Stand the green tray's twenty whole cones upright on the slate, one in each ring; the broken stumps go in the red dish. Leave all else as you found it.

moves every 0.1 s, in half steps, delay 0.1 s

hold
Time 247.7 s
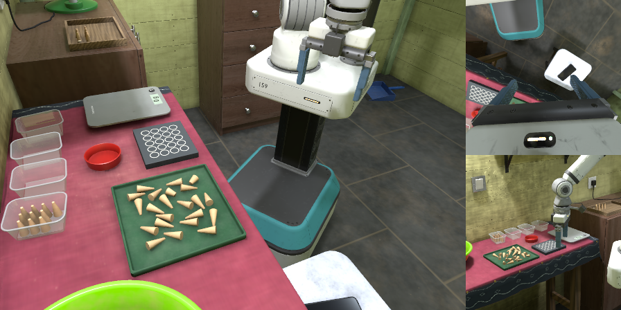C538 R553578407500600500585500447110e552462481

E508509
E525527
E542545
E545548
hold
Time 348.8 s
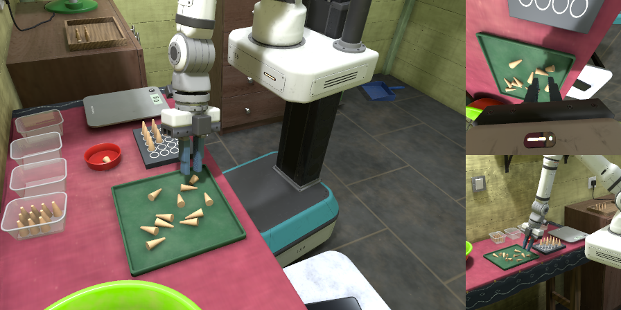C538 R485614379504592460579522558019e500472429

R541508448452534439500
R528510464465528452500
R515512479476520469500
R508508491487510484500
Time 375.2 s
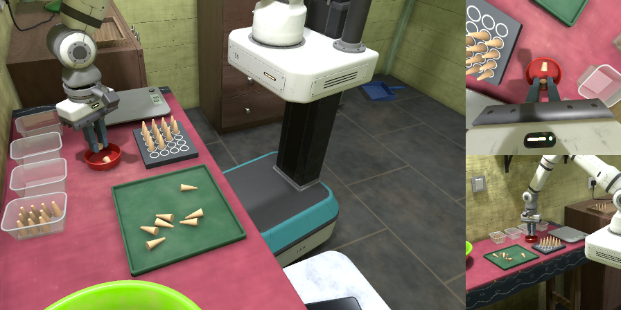C538 R429617401500600500446500416015e473484439

R504506501500546500500
R503512500500530500500
R500518500
R500524500
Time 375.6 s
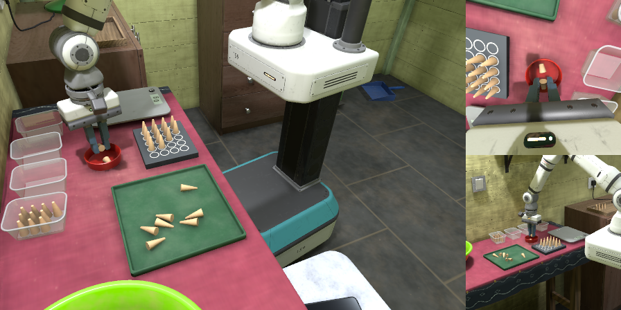C538 R430618401500600500423500436015e472485438

R500526500
R500520500
R500512500500500500510
R500504500500500500506
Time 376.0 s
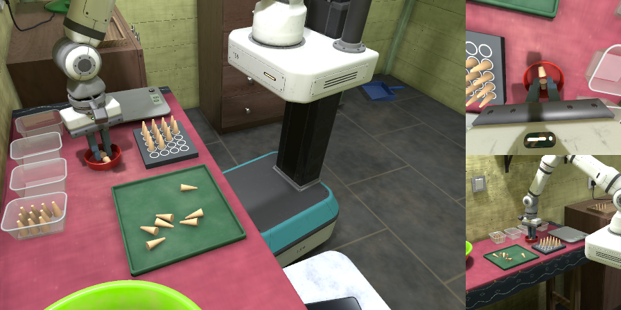C538 R430623401500600500423500436015e471488437

hold
hold
R500498500
R500488500
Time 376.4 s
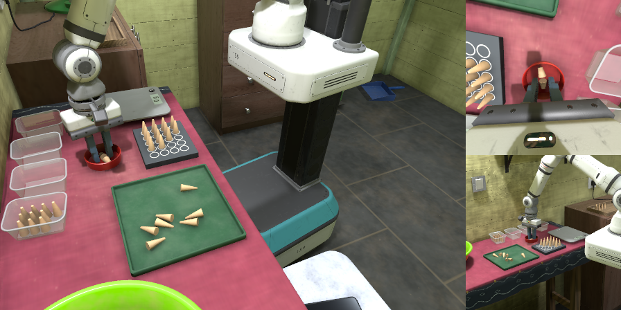C538 R430623401500600500423500436021e471488436

R503476500
R511468493499498502500
R524468484499492502503
R556472461500476500500
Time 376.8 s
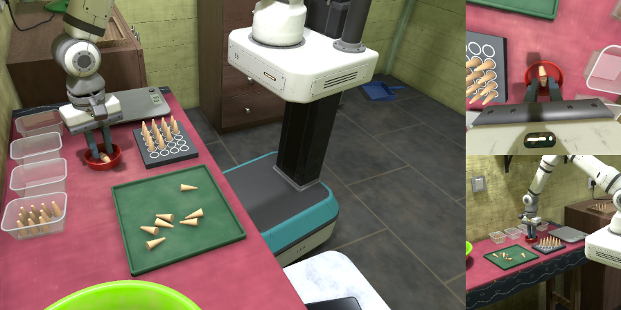C538 R431620401500600500423500436021e472486437

R589472442500456500500
R612478427502440501500
R617484424501432498500
R616492423501428498500
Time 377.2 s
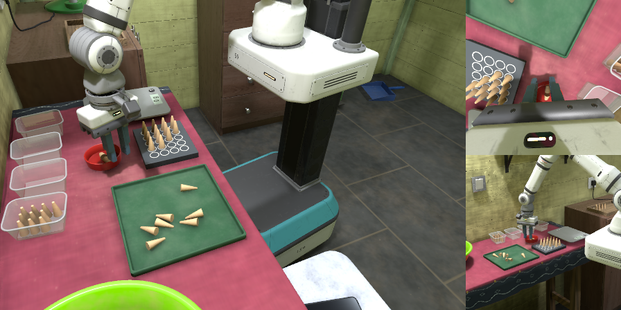C538 R446614391499600500443499418024e483480432

R616496423500428497500
R619500422498428499500
R616504423498428499500
R609512427497430500500
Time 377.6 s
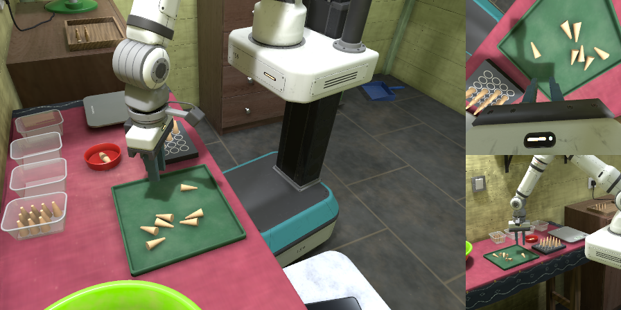C538 R470613375500600500489500401024e497479423

R597516435497436500500
R569520453500452500500
R539520473501470498500
R515514489501486498500
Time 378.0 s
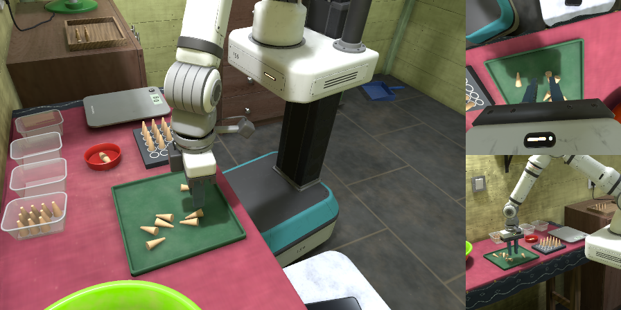C538 R489616362499600500532500405024e508483415

R505506497
hold
R500498500
hold
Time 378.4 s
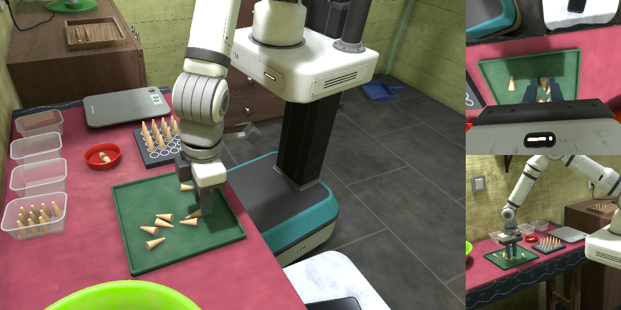C538 R491618361500600500538500408024e509485414

hold
R500510500
R502518501
R502524501
R500520500
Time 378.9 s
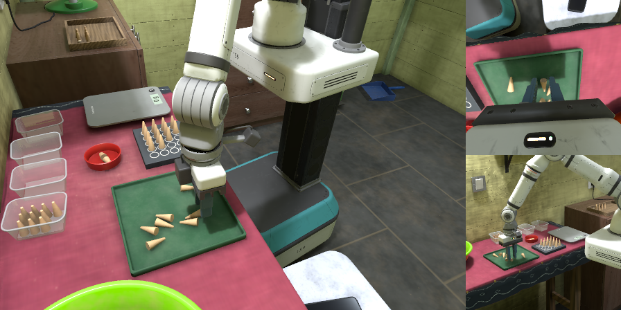C538 R491620361500600500538500407024e509486413

R499516502497500500500
R500510500
R500506500
R500502500500500500488
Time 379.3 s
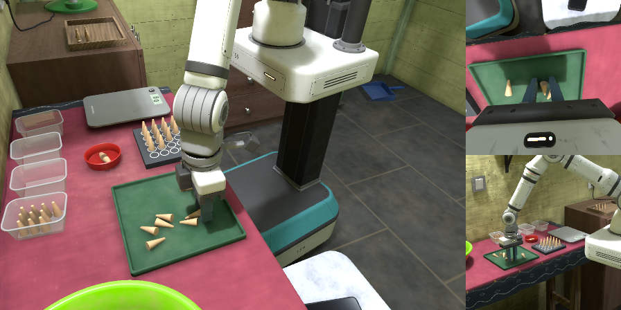C538 R491623361500600499538499407024e508488412

hold
hold
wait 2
R500500500
hold
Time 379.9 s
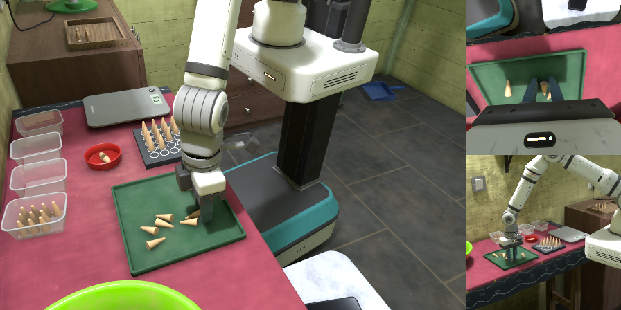C538 R491623361500600499538499407023e508488412

hold
R500498500
R500488500500500500496
R500478500500502500500
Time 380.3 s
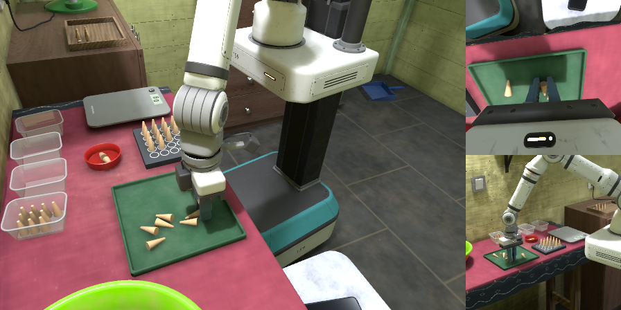C538 R491623361500600499538499407015e508488412

R502476501500514500500
R499484502500530500500
R495486503500558500500
R490486505499584502500
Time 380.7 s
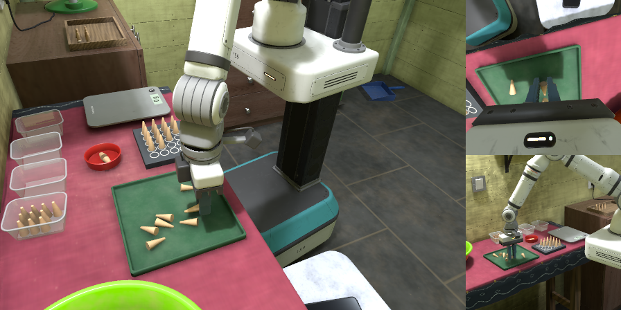C538 R491619361500600499525499403015e509485413

R486492507499600502500
R484506507500604500500
R484516507501604498500
R489520504501600498500
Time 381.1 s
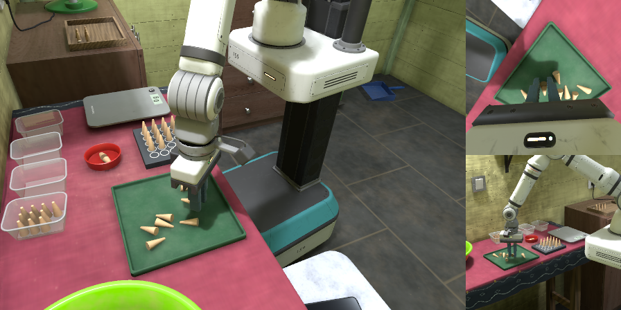C538 R488619362499600499458499409015e508484414

R496514502500576500500
R499510502500550500500
R499510502500524500500
R500512500
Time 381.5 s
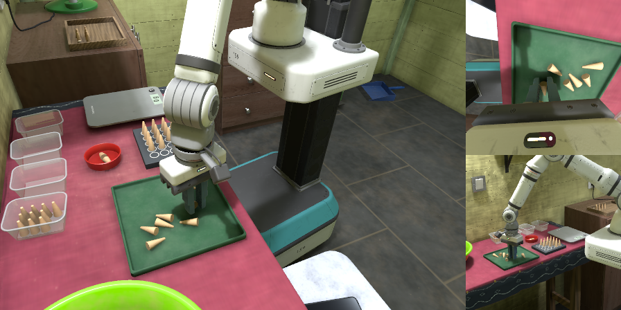C538 R487622363499600500421499439015e506487413

R500510500
R500504500500500500510
R500500500500500500508
hold
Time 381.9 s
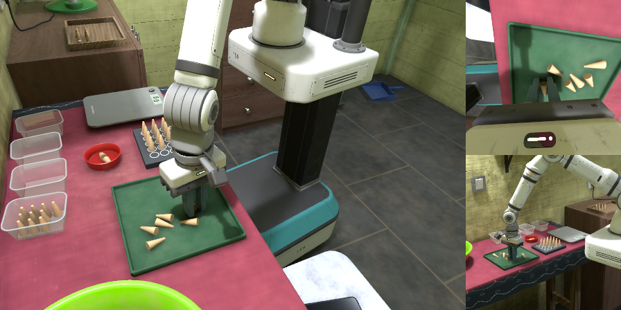C538 R487623363499600500420500440015e506488412

hold
R502498501
R502488501
R500478500500498500500
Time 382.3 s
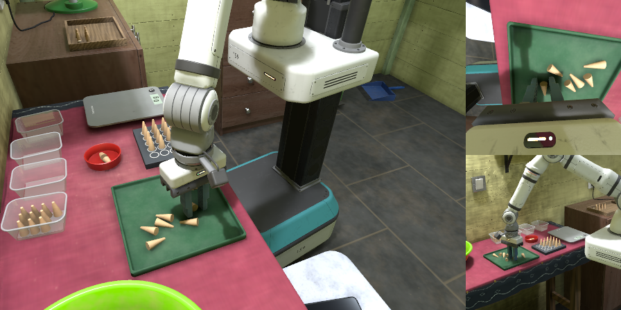C538 R487623363499600500420500440023e506488412

R500478500499488504500
R500488500498472509497
R502494501497446516500
R499492502495424522500
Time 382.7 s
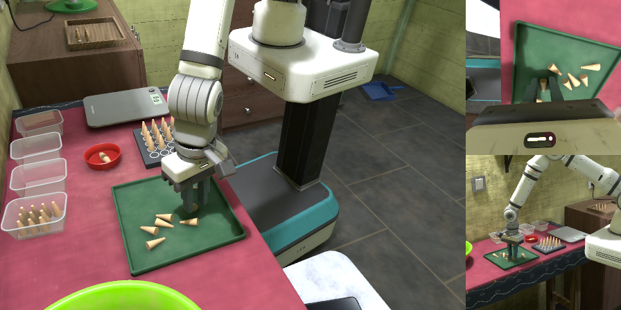C538 R487620363496600499429496430020e507485414

R499490502493412523500
R499490502492408522500
R500490500487410518500
R499490502481412513500
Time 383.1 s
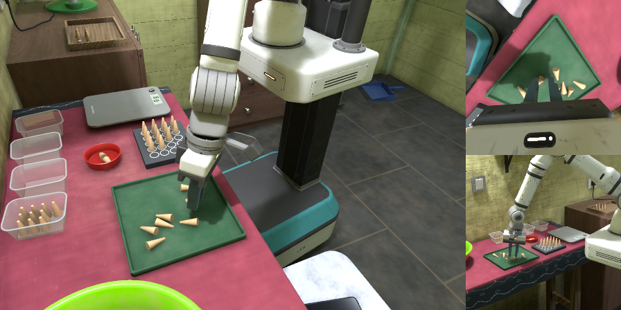C538 R487618363484598487483484403020e511481416

R497490503474416512500
R497492503468416512500
R500492503469416518500
R497490503469416524500
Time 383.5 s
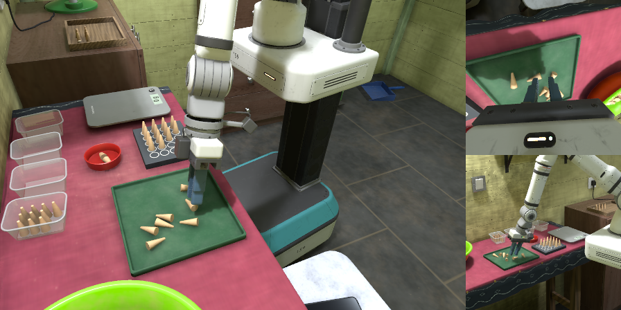C538 R487616363491592461542468415020e507477420

R497490503472414526500
R499492504475414526500
R496494505478416526500
R496496505476418525500
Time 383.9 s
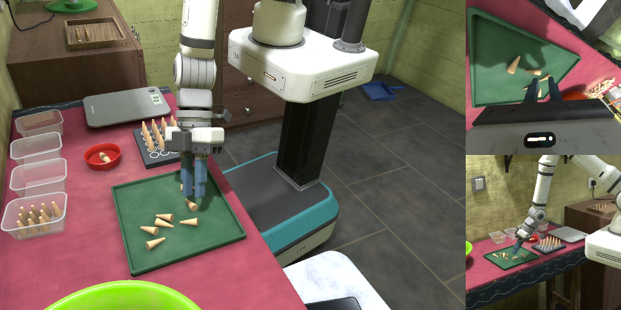C538 R487615364504582443586468460020e499478423

R496502505475416523500
R496506505472416524500
R497508503468414522500
R500506503466416521500
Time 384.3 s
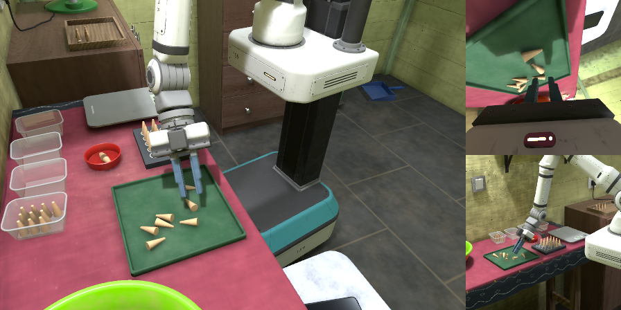C538 R486615365526574438596483520020e489482425

R502506501473432516500
R502504501481454513500
R500502500490478505500
hold
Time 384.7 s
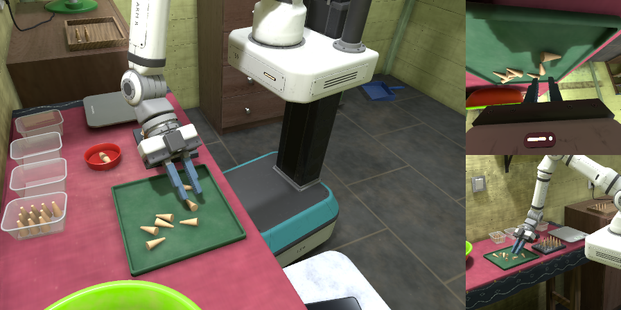C538 R486616365545567441580499560020e481489426

R500498500500500500500
hold
hold
R500510497
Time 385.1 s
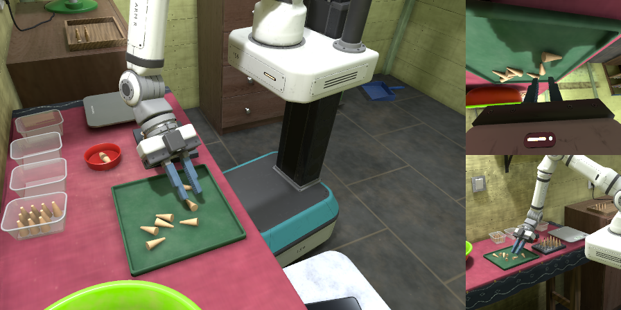C538 R486616365545567441580500561020e480490426

R500520497500500503500
R501524498
R500520500
R500516500
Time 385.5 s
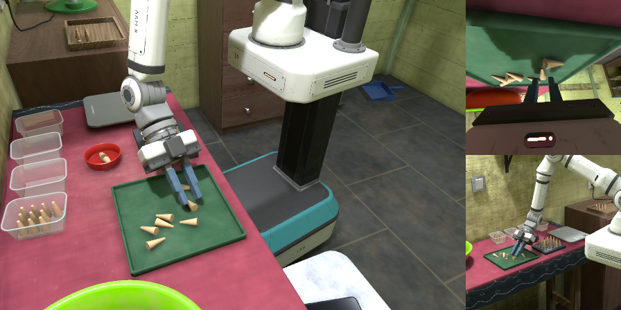C538 R486620365545567441579501561020e480492424

R500512500
hold
R500502500500500500490
hold
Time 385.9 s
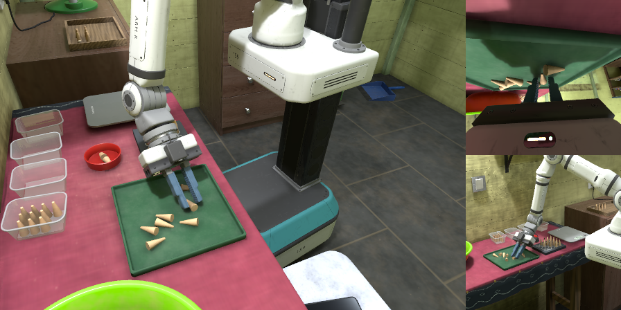C538 R486622365545567441579501561020e479494423

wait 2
R502500501500500500497
hold
R500498500500500500497
R500488500
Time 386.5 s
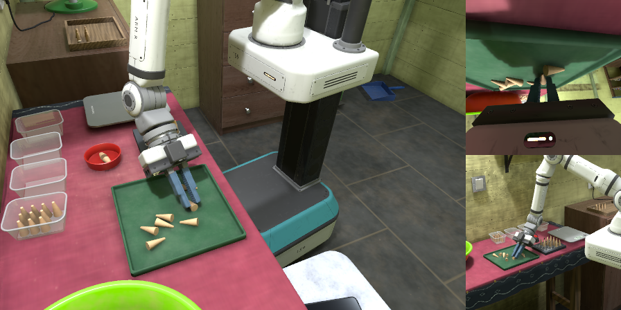C538 R486622365545567441579501561012e479494423

R499476502502500501500
R499470504504500511500
R497472510508500525500
R489472528518500544500
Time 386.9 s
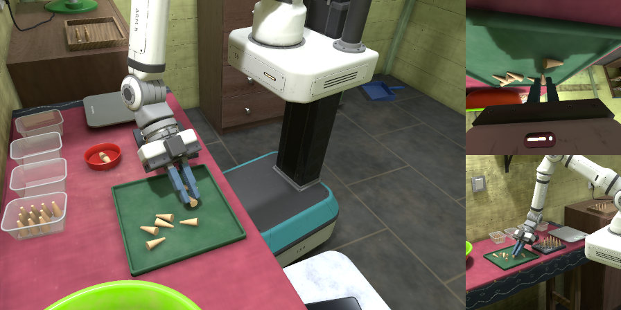C538 R485618365543569442579502561012e481490425

R480472548529498562500
R472474563537494571500
R469482571541490572500
R466490574546484573500
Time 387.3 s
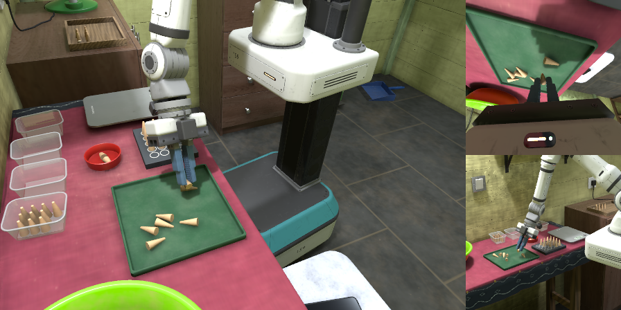C538 R482613373514588455574521564012e494475429

R466496574551478572500
R465502572558476573500
R465506572567478573500
R464512567572482572500
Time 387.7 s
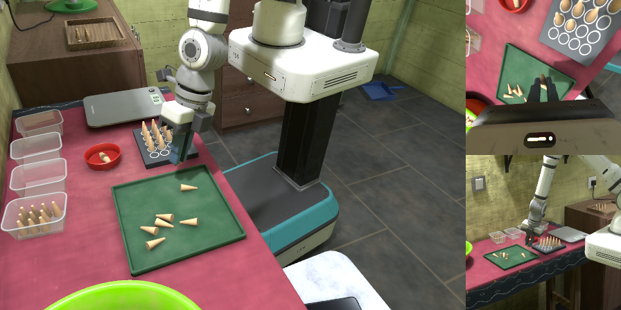C538 R475612387471595485552528581012e506470428

R466514555575488569500
R473514538561492555500
R485512521541496538500
R492508509522498521500
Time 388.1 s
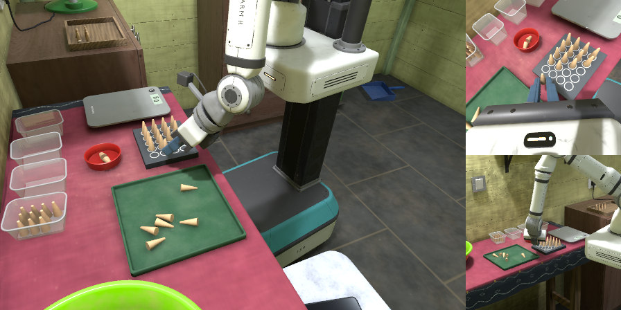C538 R469614398433571521535505594012e515483413

hold
hold
hold
R486506507500502500500
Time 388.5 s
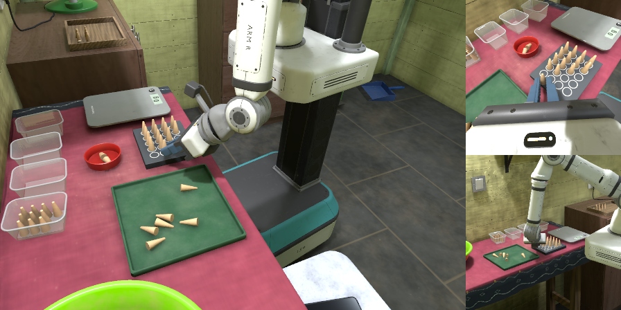C538 R468615400426562527534500594012e516489409

R471514512
R464516514503502500500
R470514511
R482510506
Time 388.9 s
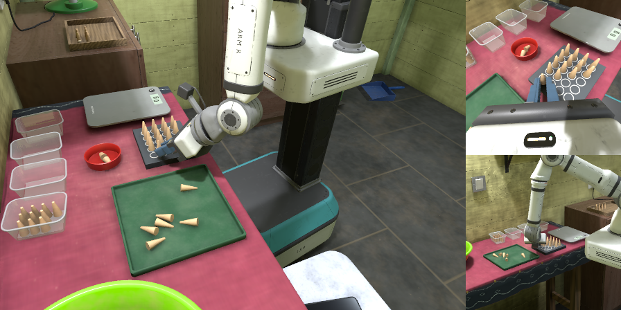C538 R463617402427562528535499594012e513491408

R490510505
R496506502
R500504500500500500508
R500500500
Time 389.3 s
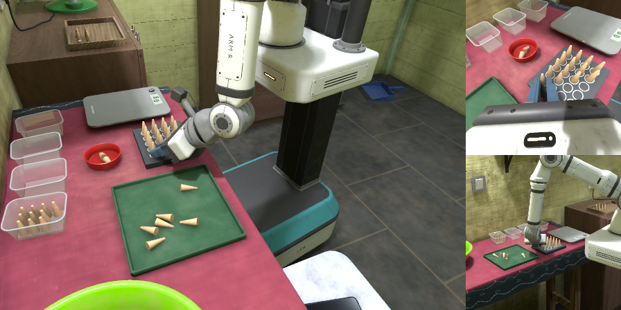C538 R460619403427562528535498594012e510493408

hold
hold
R501498498
R508490497
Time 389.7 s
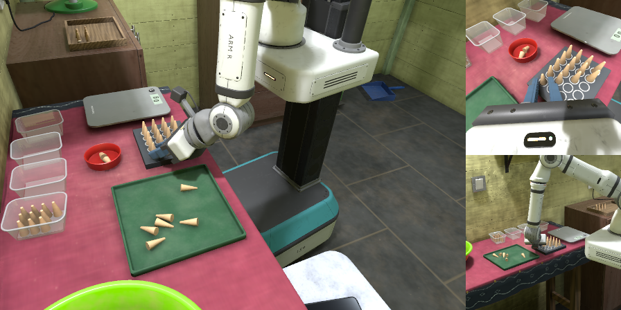C538 R460619403427562528535498594020e510493408

R515484495
R515484495496504499500
R512490495491510495500
R511492491479530487500
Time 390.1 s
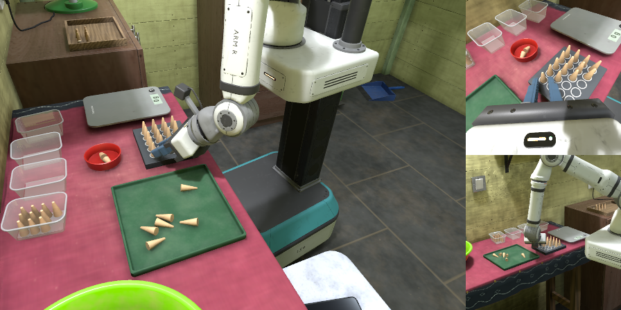C538 R463617402427562528536499593020e512491409

R513492488464550480500
R516492485454568474500
R517492480447576470500
R518494479444582470500
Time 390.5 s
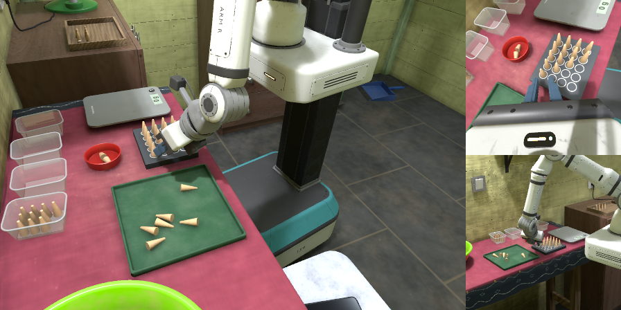C538 R465615399445577533563512577020e509484414

R517494477444584470500
R518496479445584472500
R517496477448582474500
R518498479453580478500
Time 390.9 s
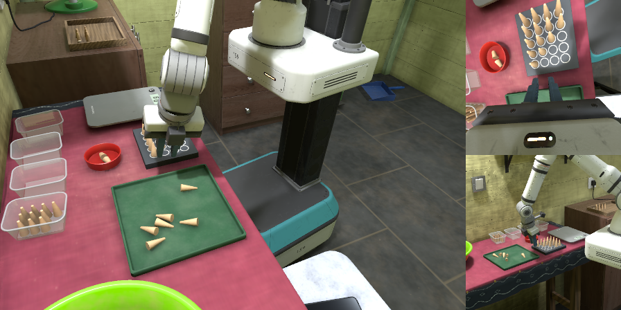C538 R469614395479596521596516524020e501477423

R517498477456578484500
R517498477455570491500
R518498476455556501500
R517500477456530515500
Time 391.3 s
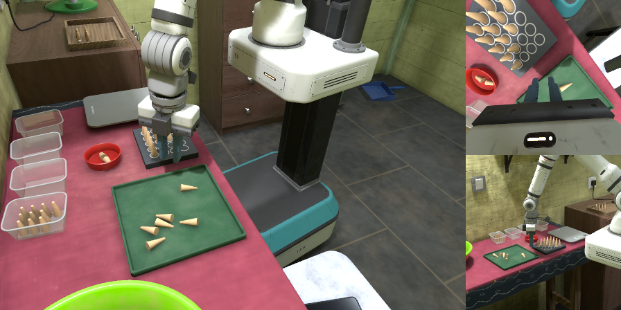C538 R472614390495599491593502464020e498472431

R517500477458512527500
R517500477461518530500
R516498475464536527500
R515500476468552522500
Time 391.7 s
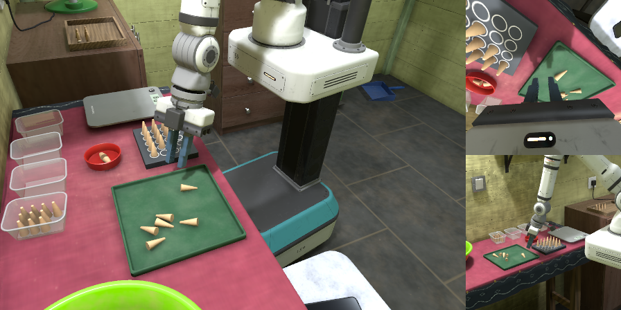C538 R475614386478592469587504451020e501471429

R515502476475558520500
R514502478479560522500
R514504478481562526500
R513506479481564528500
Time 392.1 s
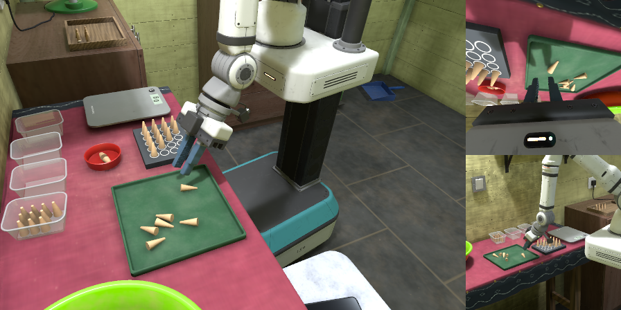C538 R478614381452581465562503422020e512476420

R513508482484562528500
R508508491486552522500
R504506495491538516500
R500504500495520509500
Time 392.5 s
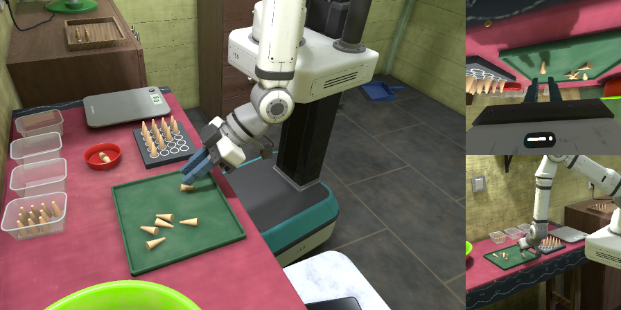C538 R481616377427566482525501403020e526486409

hold
hold
hold
R500510500
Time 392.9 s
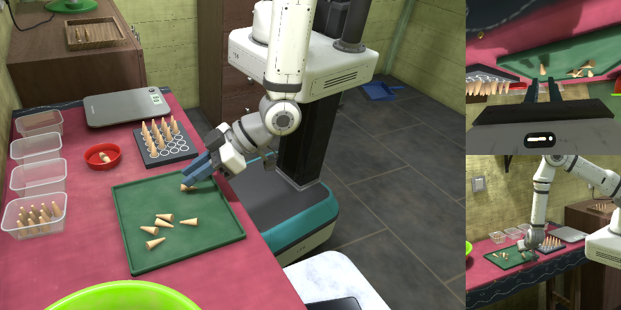C538 R481616377423563487516500401020e528489407

R500518500500500497500
R500524500
R500520500
R500516500
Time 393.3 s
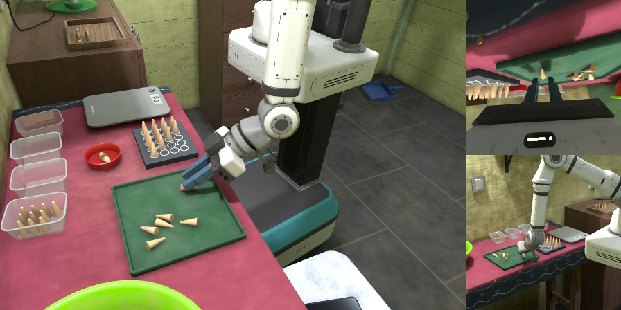C538 R481619377424564487516500401020e527491406

R500510500
R500506500
R500502500500500500490
hold
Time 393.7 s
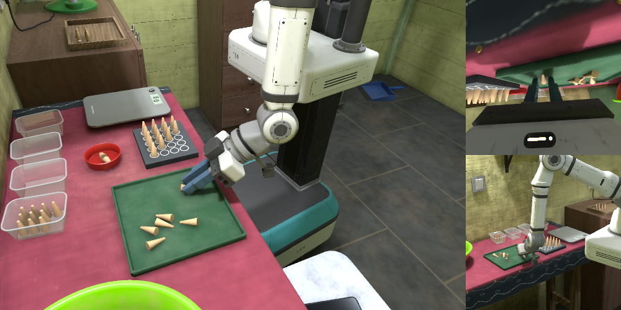C538 R481622378424564487516500401020e527493405

hold
hold
R500498500
R500488500
